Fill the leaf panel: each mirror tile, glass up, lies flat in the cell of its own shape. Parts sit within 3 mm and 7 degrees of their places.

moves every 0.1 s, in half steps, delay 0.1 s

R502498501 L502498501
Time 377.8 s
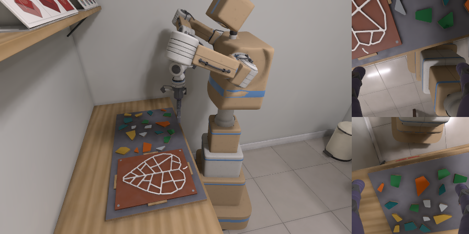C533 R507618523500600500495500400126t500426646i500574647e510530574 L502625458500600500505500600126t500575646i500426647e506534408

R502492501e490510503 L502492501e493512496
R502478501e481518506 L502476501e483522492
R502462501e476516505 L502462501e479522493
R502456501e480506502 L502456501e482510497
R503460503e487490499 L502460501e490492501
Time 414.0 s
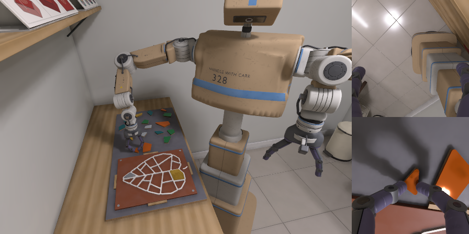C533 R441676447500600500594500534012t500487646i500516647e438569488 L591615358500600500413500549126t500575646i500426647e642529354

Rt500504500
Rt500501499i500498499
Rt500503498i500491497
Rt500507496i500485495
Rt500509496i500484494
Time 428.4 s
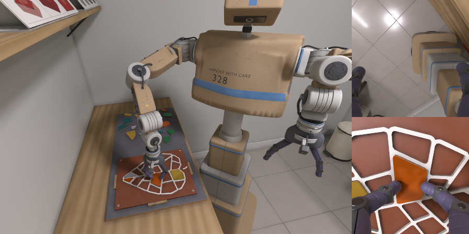C533 R474673397500600500400500509027t500479646i500523647e461567437 L591615358500600500413500549126t500575646i500426647e642529354

hold
hold
Rt500510497i500483494
R499498502t500500499i500494497
Rt500489500i500508499
Rt500484500i500514500
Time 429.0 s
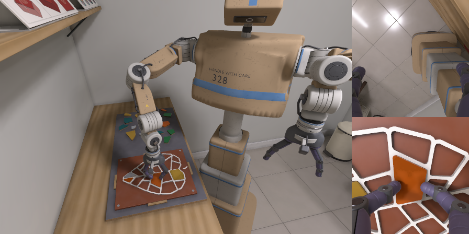C533 R474674397500600500400500509027t500478646i500523647e461568437 L591615358500600500413500549126t500575646i500426647e642529354

Rt500485500i500517500
R501496504t500492500i500510500
Rt500498500i500504500
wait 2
R501494502
R501490502
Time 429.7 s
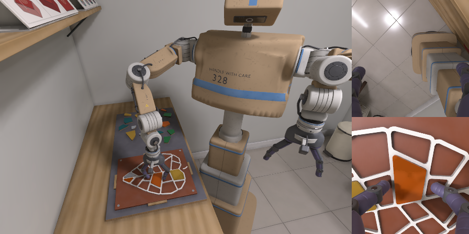C533 R474674397500600500400500509058t500463646i500537647e461568437 L591615358500600500413500549126t500575646i500426647e642529354

R501484502
R503482512500506500500
R505484532500516500500
R508488558500530500500
R512492584500548500500
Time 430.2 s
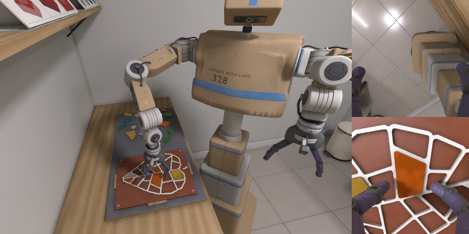C533 R474671400500600500401500515058t500463646i500537647e459566439 L591615358500600500413500549126t500575646i500426647e642529354

R513496604500560500500
R513498619500568500500
R515498625500572500500e456510571
R518498628501574498500
R519498626501574498500
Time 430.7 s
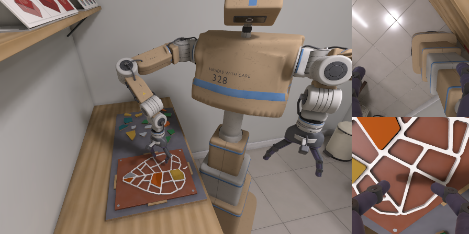C533 R478670426499600499422500563058t500463646i500537647e446568456 L591615358500600500413500549126t500575646i500426647e642529354

R519498624502574499500
R518498622502572499500
R516500614500566500500
R514504600500558500500
R511506576502546499500
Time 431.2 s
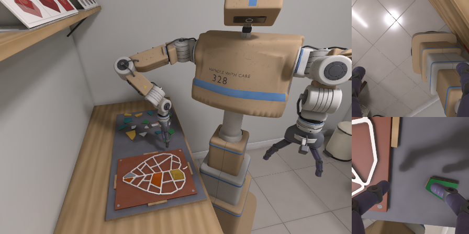C533 R482670455500600500471500596058t500463646i500537647e440572477 L591615358500600500413500549126t500575646i500426647e642529354

R508508550502530499500
R506510527500516500500
R502510514
Re503506512
R501498502500500500500
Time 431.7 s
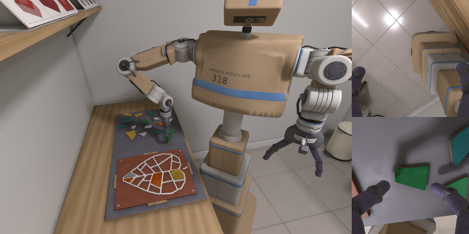C533 R484673470500600500502500600058t500463646i500537647e439575488 L591615358500600500413500549126t500575646i500426647e641529354

hold
hold
R502508499t500505500i500495500
R504518501
R502516501t500505500i500495500
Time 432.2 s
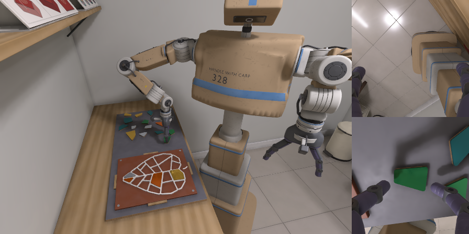C533 R484674470500600500502500600057t500463646i500537647e439576489 L591615358500600500413500549126t500575646i500426647e641529354

R502508501t500505500i500495500
R501504502t500505500i500495500
Rt500505500i500495500
Rt500505500i500499500
Rt500506500
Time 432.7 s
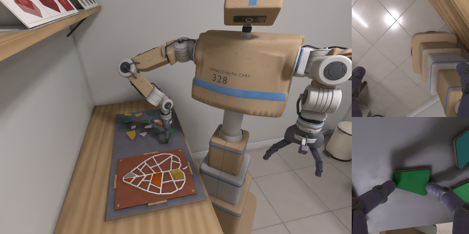C533 R484676470500600500502500600043t500470646i500530647e440577490 L591615358500600500413500549126t500575646i500426647e641529354

Rt500506500
Rt500506500
Rt500506500
Rt500506500
Rt500504499i500495499
Rt500507497i500488497
Rt500511495i500483495
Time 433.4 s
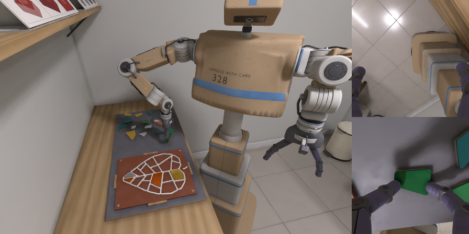C533 R484676470500600499502500600035t500477646i500529646e440577490 L591615358500600500413500549126t500575646i500426647e641529354

Rt500512495i500483495
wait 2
R501488504
R502478501500502500500
R502470491500514500500
R502470479500526500500
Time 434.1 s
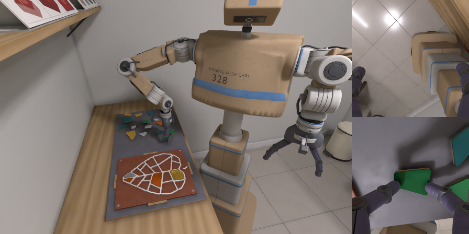C533 R484674470500600500502500600035t500477646i500529646e440576490 L591615358500600500413500549126t500575646i500426647e641529354

R503476466501542502500
R502484456501556502500
R501488446500568500500
R502492441500572500500
R504494441500574500500
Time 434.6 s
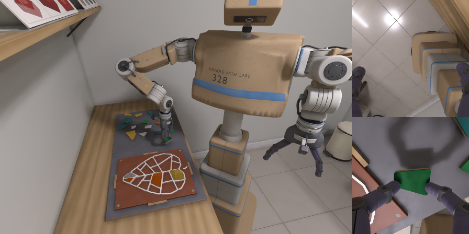C533 R484669459500600500549500587035t500477646i500529646e440574479 L591615358500600500413500549126t500575646i500426647e641529354

R503496439500574500500e513492444
R501496439500574500500
R502498441500574500500
R502498441500576500500
R503498439500576500500
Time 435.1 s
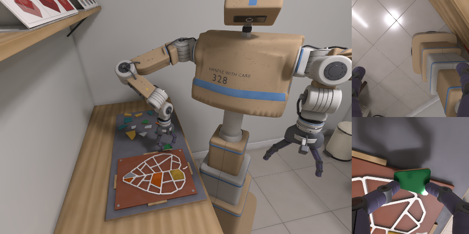C533 R484669442500600500593500538035t500477646i500529646e443573466 L591615358500600500413500549126t500575646i500426647e641529354

R502496441498574501500
R502496441498574501500
R502498441500572500500
R502498441500574500500
R502498441498576501500e522502462
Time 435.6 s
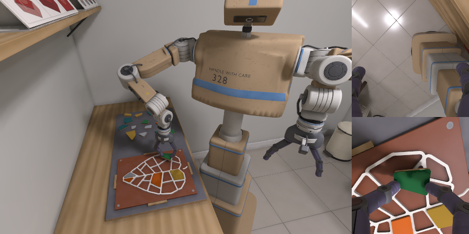C533 R484669426500600500596500471035t500477646i500529646e448575457 L591615358500600500413500549126t500575646i500426647e642529354

R502496441498574501500
R502496441500574500500
R502498443500572500500
R501500446498568501500e529496463
R502498449498564501500e529490463
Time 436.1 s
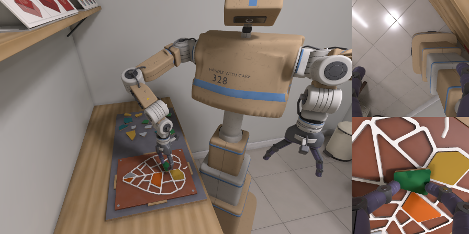C533 R484669411500600501562500421035t500477646i500529646e454576448 L591615358500600500413500549126t500575646i500426647e642529354

R501500460498550501500
R501504473498536501500
R500508485498522501500
R500510494498510501500
hold
